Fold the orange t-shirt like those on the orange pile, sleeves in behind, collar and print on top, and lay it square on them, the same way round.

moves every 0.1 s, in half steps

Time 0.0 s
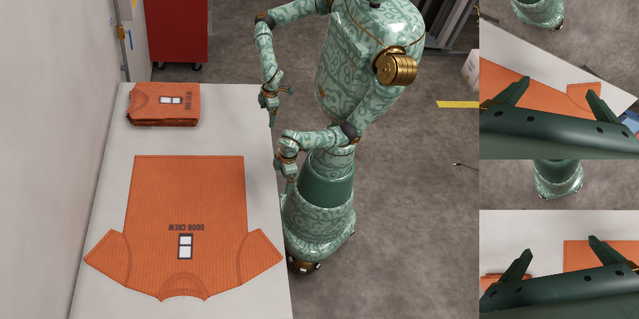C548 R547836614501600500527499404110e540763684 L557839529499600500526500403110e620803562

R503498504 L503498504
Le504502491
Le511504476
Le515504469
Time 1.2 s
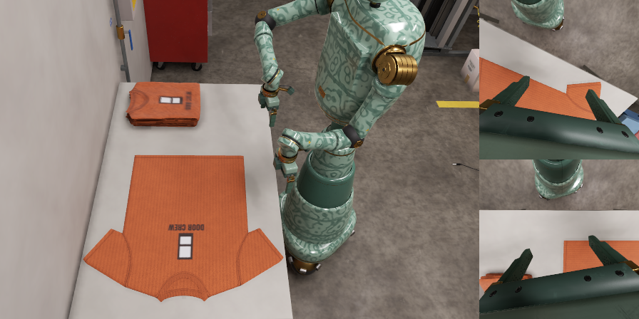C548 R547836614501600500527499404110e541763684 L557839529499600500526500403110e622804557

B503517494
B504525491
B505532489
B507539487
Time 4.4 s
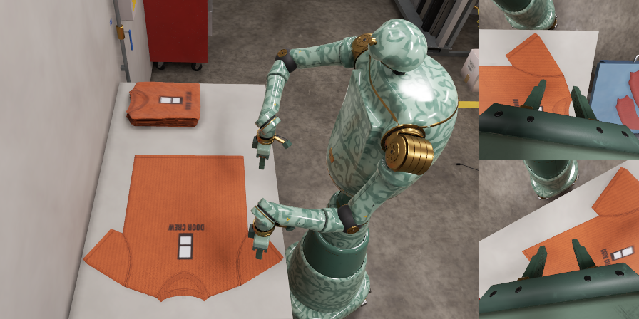C548 R539835548501600499479500402050e558762614 L532837451500600500479500402050e603802461

R461494547500536500500 L471492494500536500500
R459494548500536502500 L471492494500536500500
R459496548500536502500 L471492492502536502500
R459494548500536500500 L471492492502536502500
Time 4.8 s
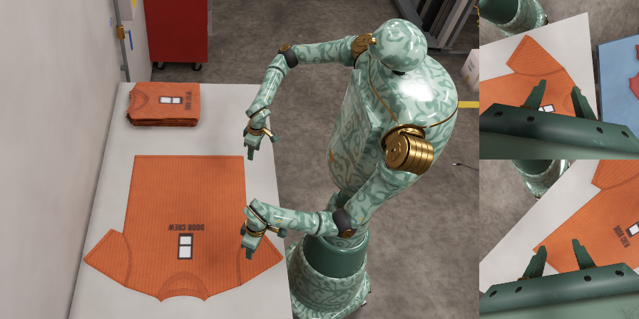C548 R530834558501600499454499411050e561761621 L526836449500600501453500412050e597800455

R461494547502536500500 L473494492500536500500
R461494547502536500500 L473492492500536500500
R461494547500536500500 L471492492500536500500
R461494547500536500500e511502515 L471492494500536502500
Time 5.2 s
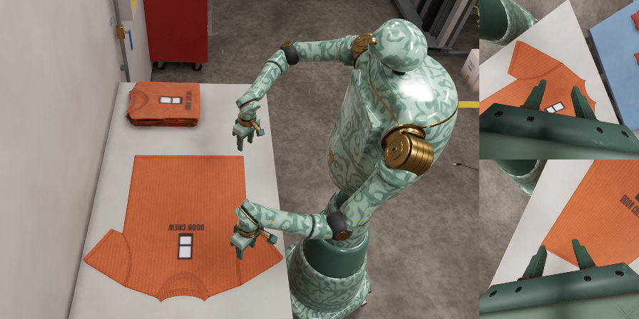C548 R521833568501600499432500427050e562760624 L519834448500600500432500427050e591796450

R461494549500536502500 L471492494500536502500
R461496549500536500500 L473492492502536500500
R459494546500536500500 L473492492502536500500
R459494546502536500500 L471492492500534500500
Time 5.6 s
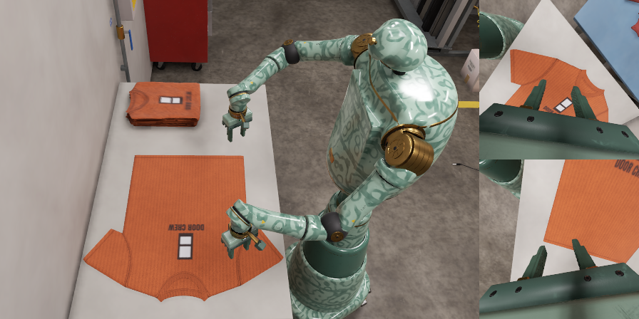C548 R512832578501600499415500447050e563760626 L513833446500600501415500448050e586792446

R461494547502536502500 L471492492500534502500
R461494547500536502500 L471492492500536502500
R461494547500536500500 L473492494500536500500
R463494545500534500500 L473492492500534500500
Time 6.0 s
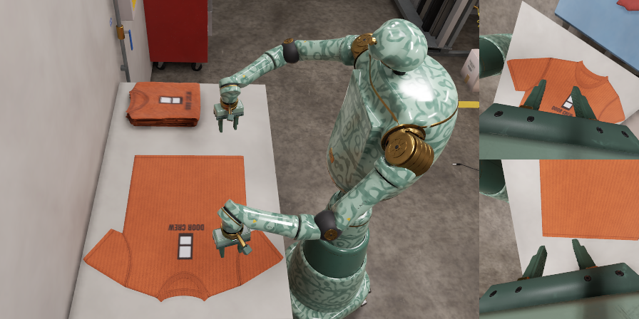C548 R504831588501600500404501472050e563759626 L507831445501600500404501472050e580787444

R464494543502532500500 L475494492500532502500
R469494538502528502500 L479494493500528502500
R473496531500524502500 L480494496500524500500
R480496524500520500500 L486496497500518500500
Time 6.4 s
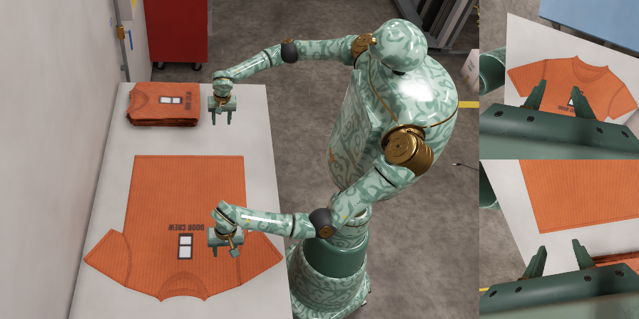C548 R497830595500600499400500492050e561758625 L502830443500600500400500491050e576782443

R486496517502514500500 L490496498500514500500
R492498508
R498500502500502502500
hold
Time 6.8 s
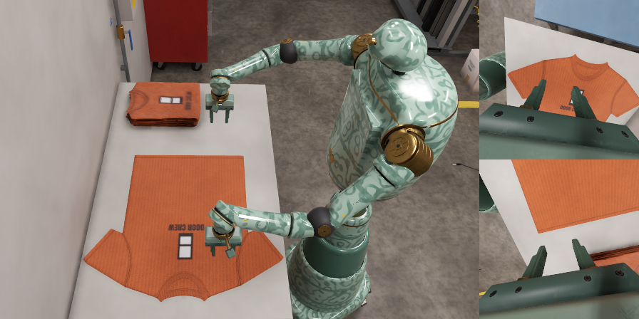C548 R496830597500600500400500496050e561758624 L502830443500600500400500496050e574781443

R502498500500500500500 L500498500
R502498500
L500500500
R502506500 L502506500
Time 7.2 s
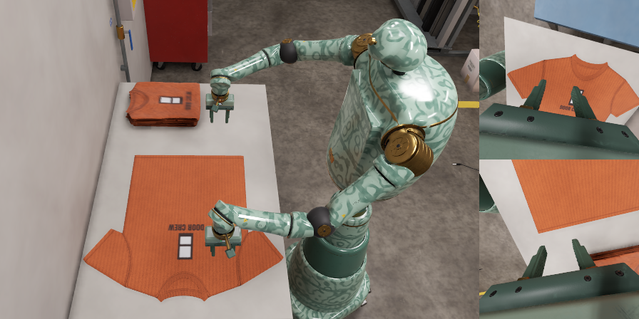C548 R496830597500600500400500496050e561758624 L501830443500600500400500496050e574781443

R502516500e498512502 L502516500e503518497
R500528500e495520503 L502528500e501532494
R500536500e495528505 L500538500e501542494
R500544500e495532503 L498544500e501544496
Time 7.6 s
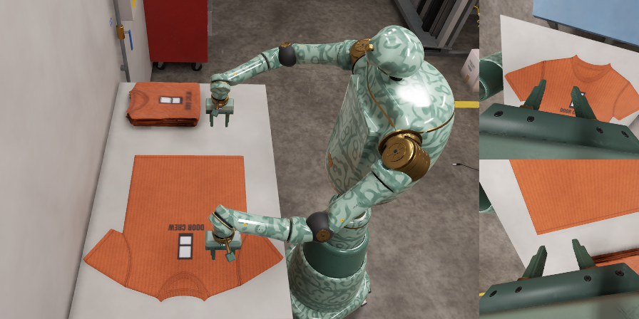C548 R496837597500600500400500496050e560761624 L501837443500600500400500496050e574786442

R502554500e496540501 L500554500e500546498
R500552500e496540499 L502552498e501546496
R500544500e496538501 L502546498e501546496
R500538500e497536505 L500538500e501546496
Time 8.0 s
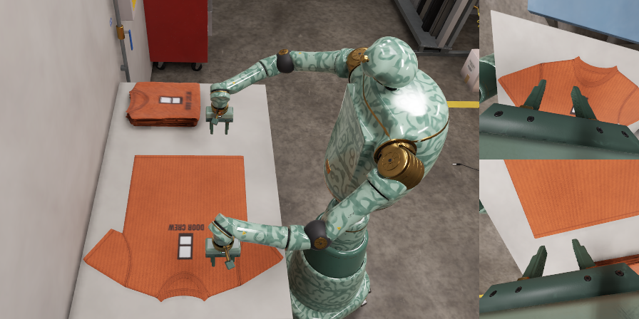C548 R496847597500600500400500496050e559770624 L502847443500600500400500496050e574796441

R502542500e497538505 L500542500e501546496
R502542500e495538505 L500542500e499546496
R500542500e495538503 L502542500e501546496
R500538498e495538503 L502538500e501546496
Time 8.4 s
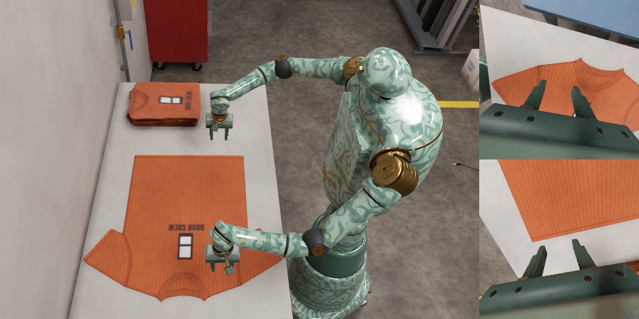C548 R496857597500600500400500496050e558778626 L502857443500600500400500496050e574806440

R502540498e495538505 L500540500e499546496
R502542500e495540505 L500542500e499546496
R500542502e495538505 L500542500e499546496
R500540500500500500500e495538505 L502540500e499546494
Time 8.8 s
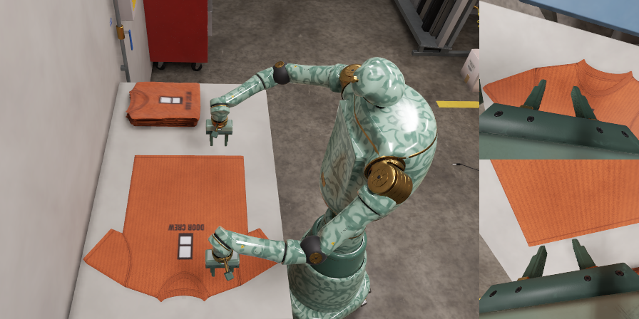C548 R496866597500600500400500496050e557786627 L501866443500600500400500496050e574815440

R502540500e495538505 L502540500e499546494
R502538500e494538507 L500538498e499544494
R500538500e494536507 L500538500e498544491
R502540500e494538507 L500540500e498546491
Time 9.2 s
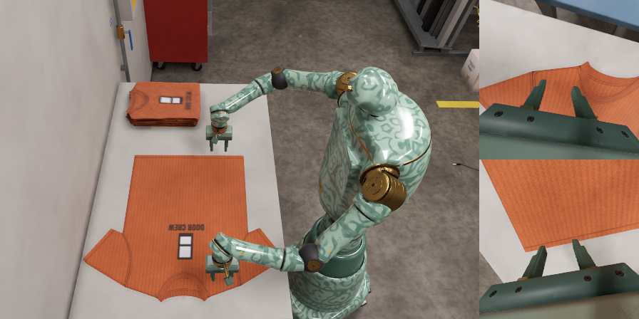C548 R496875597500600500400500496050e556794628 L501875443500600500400500496050e574825438

R500538500e494536509 L500538500e498546489
R500530500e494532511 L502528500e499544487
R502520500e496522509 L502520500e499532485
Le499512487
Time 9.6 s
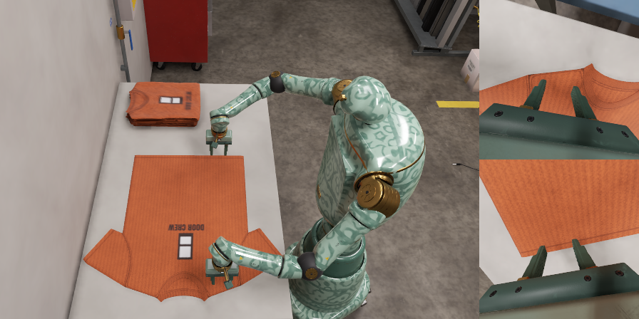C548 R496880597500600500400500496050e555801630 L501880443500600500400500496050e574834435

hold
hold
R500500498
hold
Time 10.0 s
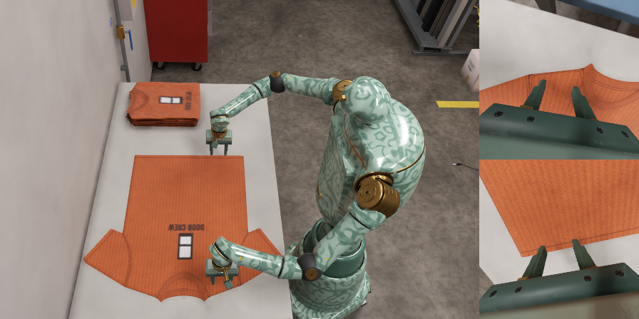C548 R496880597500600500400500496050e555801631 L501880443500600500400500496050e573834435

hold
R505506505 L501504504
R508514508 L504512511
R510522510 L503520515
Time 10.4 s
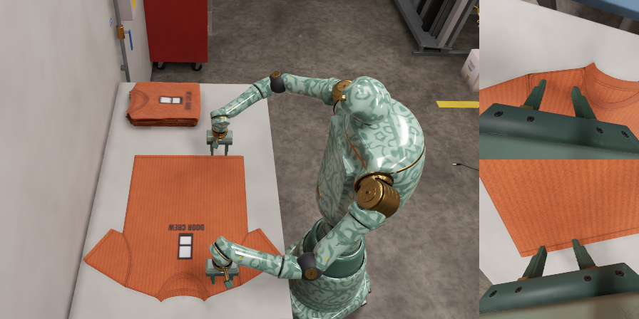C548 R497882598500600500400500496050e556801631 L502882444500600500400500496050e573834435

R508526510 L502524517502502500500
R506528510 L502526511
R503528505 L503528507
R502526500 L502526502500500502500
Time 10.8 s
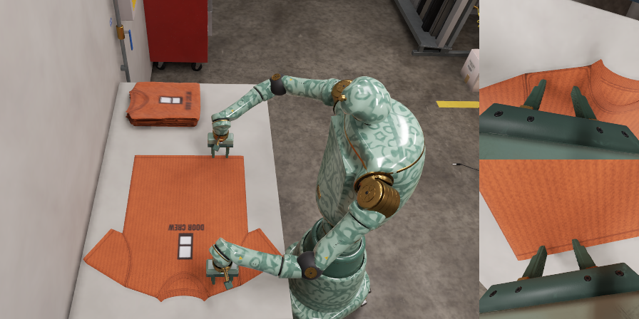C548 R498888600500600500400500496050e557804631 L502888446500600501400500497050e574835437

R500522500500500502500 L500522500
R500514500 L500514500
L502506500
hold
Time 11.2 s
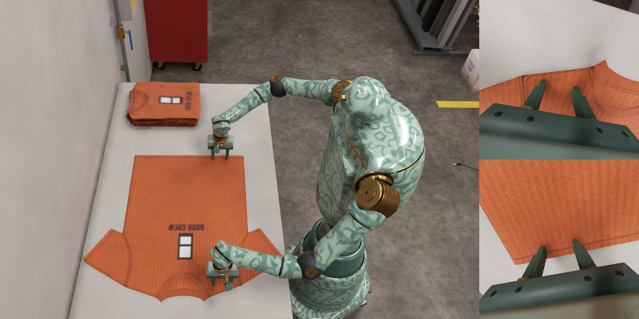C548 R497890600500600500400500496050e557806630 L502890446500600500400500497050e574836437

hold
hold
R502502500 L500500500
R502504500 L500504500
R502504500 L500506500
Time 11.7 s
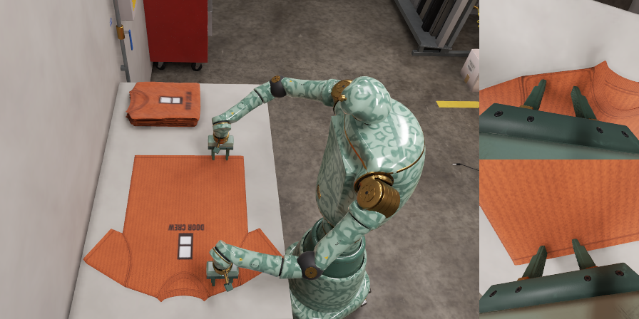C548 R498891600500600500400500496050e557806630 L502891446500600500400500497050e574836437

R500504500 L502506500
R500506500 L502506500
R500506500
R500506500
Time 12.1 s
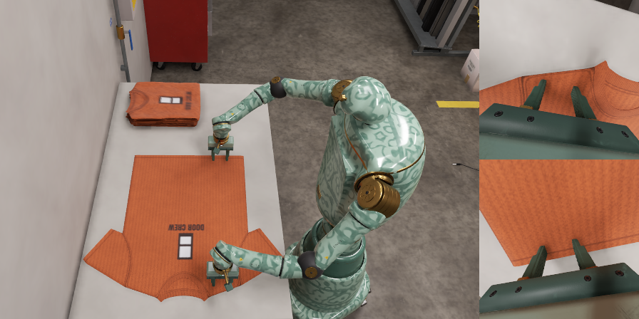C548 R498892600500600500400500496050e557807629 L502891446499600500400499497050e575836437

R500506500
R500506498
R500506498
R500506500
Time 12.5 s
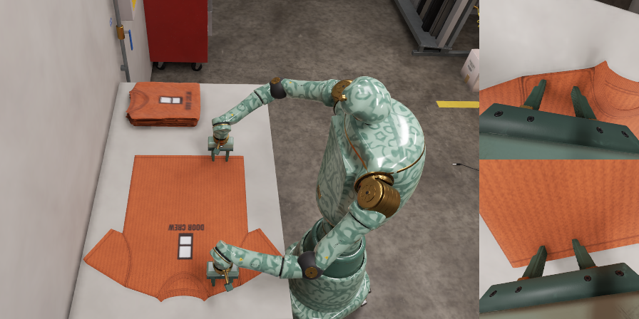C548 R498893600500600500400500496050e557807629 L502891446499600500400499497050e574836437

R500506500
hold
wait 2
R500506500500500500492 L500506500500500498493
hold
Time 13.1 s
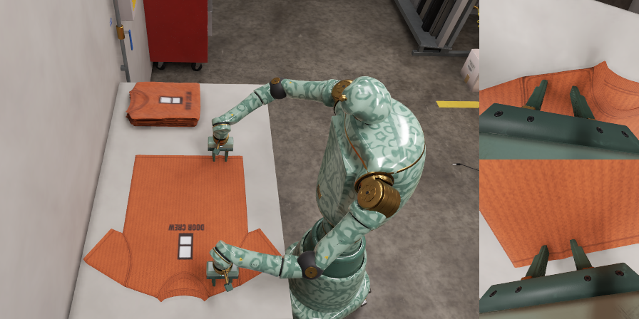C548 R498893600500600500400500496043e556807628 L502891446499600500400499497043e574836437

L502506500500500500490
hold
L502506500500500498509
R502504500500500500503
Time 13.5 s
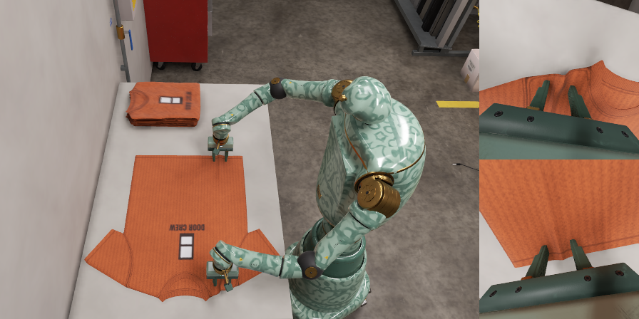C548 R498893600500600500400500496044e556807628 L502891446499600501400499497044e574836437

hold
R500506500
R500506500502500500494 L502504498500500500495
hold
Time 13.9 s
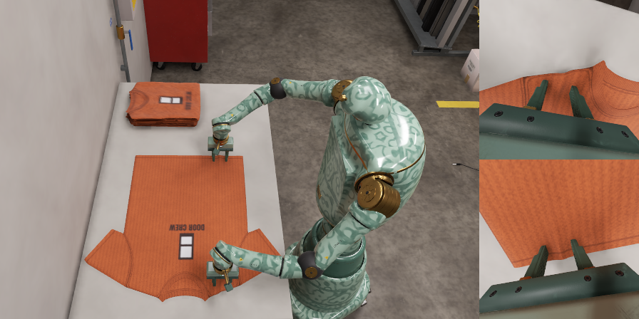C548 R497893600500600500400500496040e556807628 L502891446499600501400499497040e574836437

R502506500500500500493 L502506500
hold
R502506502500500500497 L502506500500500498496
hold
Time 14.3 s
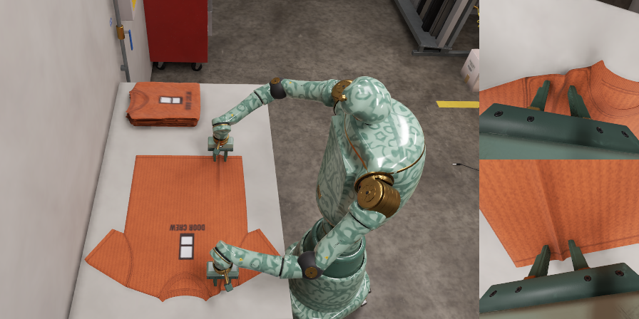C548 R498893600500600500400500496036e556807628 L502891446499600501400499497036e574836437

hold
hold
R500506502500500500495 L502504500498500500496
hold
L500506500
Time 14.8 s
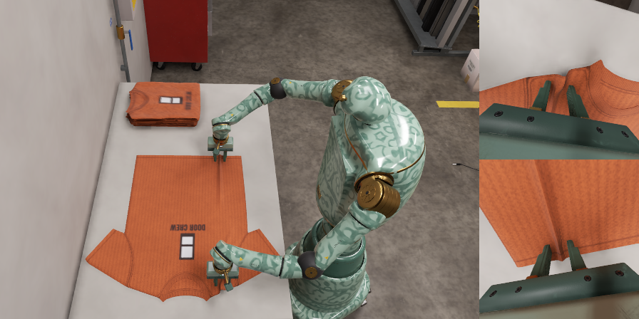C548 R497893600500600500400500496031e556807628 L502891446499600500400499497032e574836437

hold
R502504502500500500497 L502506500500498498495
R502506500
hold
hold
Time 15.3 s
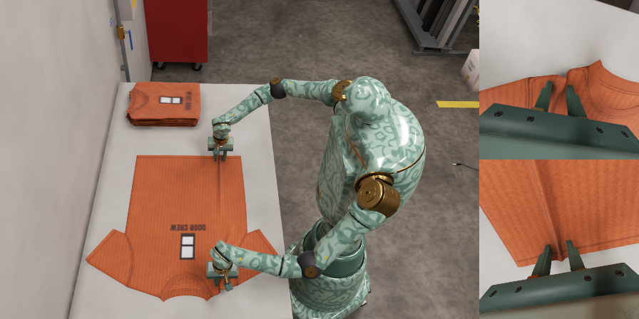C548 R498893600500600500400500496029e556807629 L502891446500600500400500496027e574836438

R500506502500500500495 L502506498500500500496
hold
hold
hold
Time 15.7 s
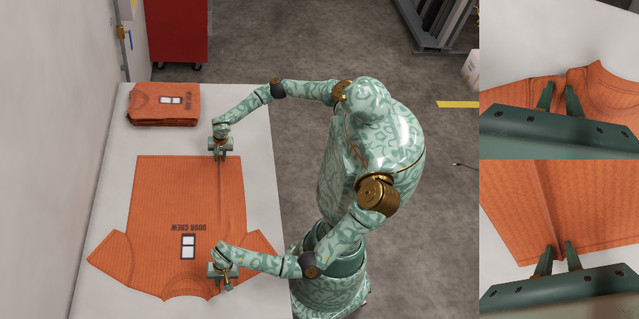C548 R497893600500600499400500496024e556807629 L502891446499600500400499496024e574836437

R502506500502500500496 L502506500500500498496
hold
hold
hold
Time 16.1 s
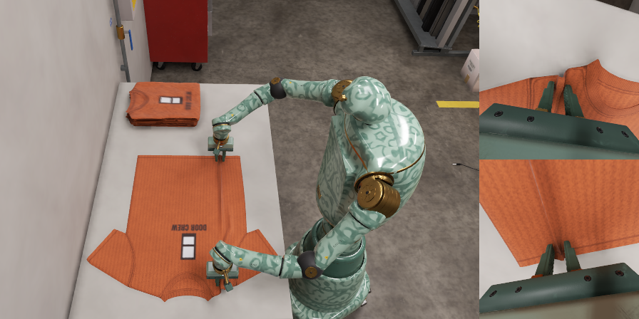C548 R497893600499600500400499496020e556807629 L502891446499600500400499496020e574836437

R502506502500500500495 L502506498500500500495
hold
hold
hold
R502506500500500498495 L502506500498500498496
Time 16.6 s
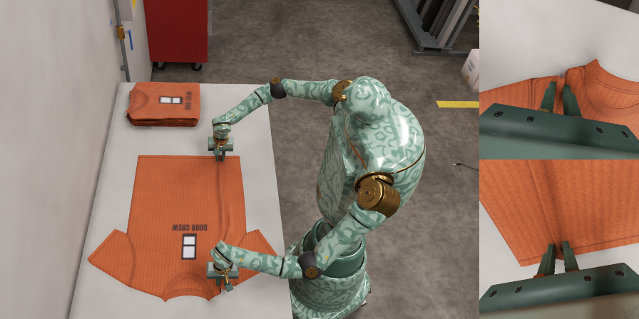C548 R498893600499600500400499496016e557807629 L502891446499600501400499496016e575836437

hold
R500506500500500500494 L502506500500500498494
R500506502500500500494 L502506500500500500494
R502506502
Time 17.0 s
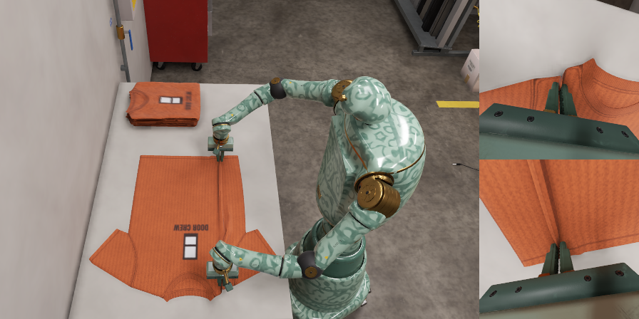C548 R497893600500600500400500496005e556807628 L502891446499600500400499496005e574836438

hold
hold
R502506502500500500490
hold
hold
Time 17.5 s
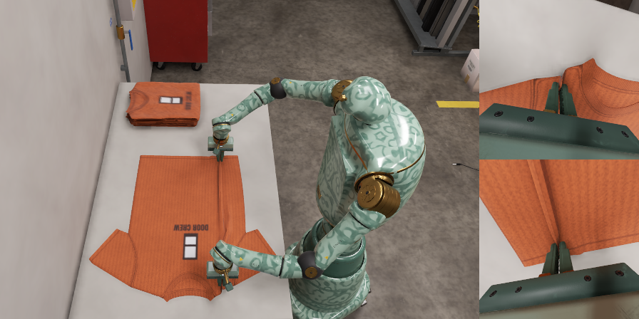C548 R497893600499600499400499496005e557807629 L502891446499600500400499496005e574836437

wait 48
R502500502 L500498498
R502494502 L500492498
R502484502 L500482498
R502476500 L502474500
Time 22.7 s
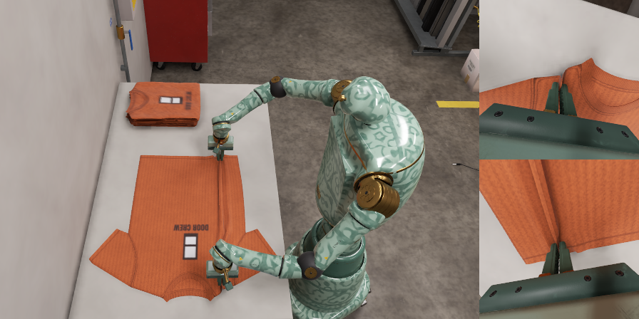C548 R498891600500600500400500496004e557806630 L502888446500600500400500496005e574836437

R502468500 L502470500
R502466502 L502468498500500498500
R503462503502500498500 L502462498
R504458501 L502458498
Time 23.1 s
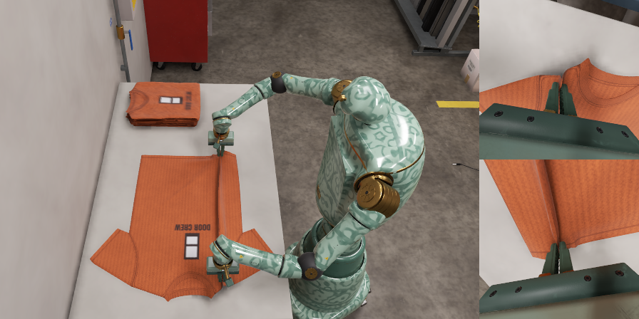C548 R498883600500600501400500496004e557803632 L502881446500600500400500496005e574835436

R506454501 L504454499
R506450501 L504450499
R508448502 L506448499
R510448502 L509446498
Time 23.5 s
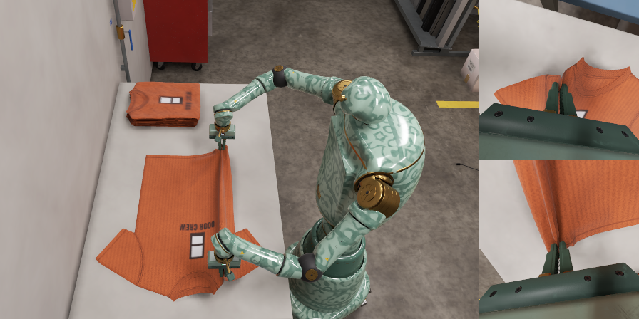C548 R499873600500600501400500496004e558797636 L503871446500600500400500496005e573833434

R514448501 L513448499
R516448500 L515448499e496470460
R520446500 L518446500e497458448
R522446501 L523446499e500452443
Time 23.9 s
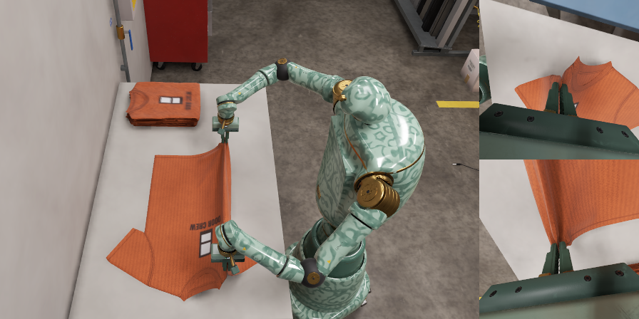C548 R503862600500600501400500496004e560791640 L506859446500600500400500496005e573827426

R526448502 L527448500e502448443
R528448502 L529448500e502446445
R530448503 L531448499e503444449
R533450501 L533450499e506444452
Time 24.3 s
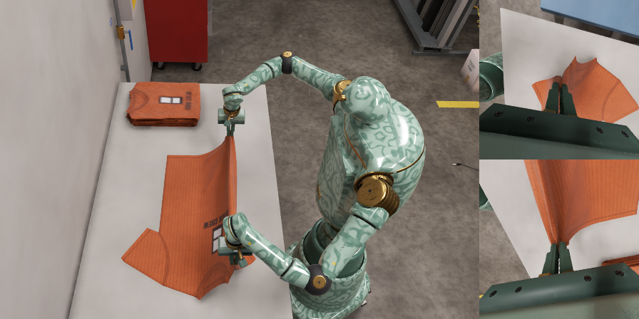C548 R508852601500600501400500496004e564786644 L511850446499600500400499496005e574817415

R533452501 L535452500500500498500
R533454501 L535452500
R534454501 L534454501
R534456501 L534456501
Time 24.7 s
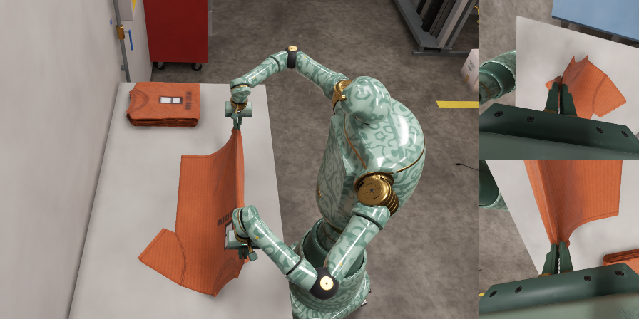C548 R515841601500600501400500496004e569782648 L519839446500600500400500496005e576807407

R534458501 L535458500
R534460501 L535460500
R534462501 L535460500
R536464502 L535462500
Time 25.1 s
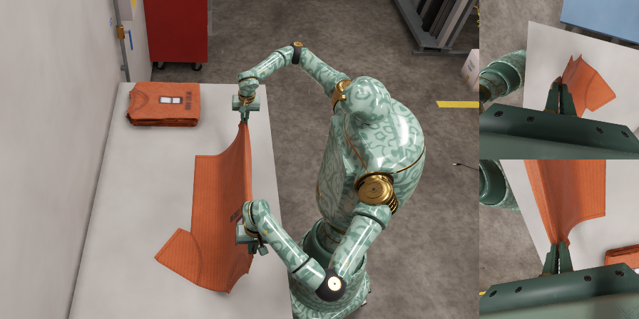C548 R522833601500600501400500496004e573778652 L526830446500600500400500496005e578800402

R538464502 L537462500500500498500e515458479
R538464502 L539464500
R541464501 L541464501
R541464501 L543464501
